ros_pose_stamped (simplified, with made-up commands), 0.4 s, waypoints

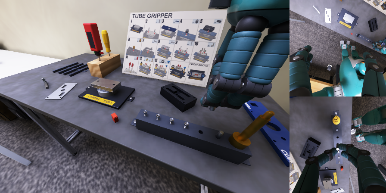R 319 -112 143, -1 1 -100, -92 38 1, 4, tips 0 -9 144, 12 9 144, -12 16 147. L 368 238 458, 0 0 -100, 0 -100 0, 126, tips 0 75 145, 12 -74 147, -12 -74 147. Base. Head 0 38. Camera 194 -1 234, 79 0 -61, 0 -100 0
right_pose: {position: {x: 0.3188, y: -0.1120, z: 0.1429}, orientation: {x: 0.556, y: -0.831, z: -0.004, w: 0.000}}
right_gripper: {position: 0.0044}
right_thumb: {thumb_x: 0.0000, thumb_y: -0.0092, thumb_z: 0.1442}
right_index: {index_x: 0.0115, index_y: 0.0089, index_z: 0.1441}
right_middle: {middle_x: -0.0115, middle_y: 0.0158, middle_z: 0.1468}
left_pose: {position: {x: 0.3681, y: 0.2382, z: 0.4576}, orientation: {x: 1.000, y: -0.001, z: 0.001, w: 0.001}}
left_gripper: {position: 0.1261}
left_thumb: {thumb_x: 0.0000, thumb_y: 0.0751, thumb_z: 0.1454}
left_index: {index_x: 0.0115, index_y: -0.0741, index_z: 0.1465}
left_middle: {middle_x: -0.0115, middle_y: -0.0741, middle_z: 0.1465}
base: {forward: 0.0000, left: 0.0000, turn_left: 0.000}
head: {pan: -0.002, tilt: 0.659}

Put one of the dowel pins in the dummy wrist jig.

right_pose: {position: {x: 0.3191, y: -0.1112, z: 0.1428}, orientation: {x: 0.554, y: -0.833, z: -0.001, w: -0.001}}
right_gripper: {position: 0.0000}
right_thumb: {thumb_x: 0.0000, thumb_y: -0.0074, thumb_z: 0.1434}
right_index: {index_x: 0.0115, index_y: 0.0055, index_z: 0.1425}
right_middle: {middle_x: -0.0115, middle_y: 0.0148, middle_z: 0.1469}
left_pose: {position: {x: 0.3679, y: 0.2391, z: 0.4573}, orientation: {x: 1.000, y: -0.001, z: 0.001, w: 0.001}}
base: {forward: 0.0114, left: 0.0301, turn_left: -0.028}
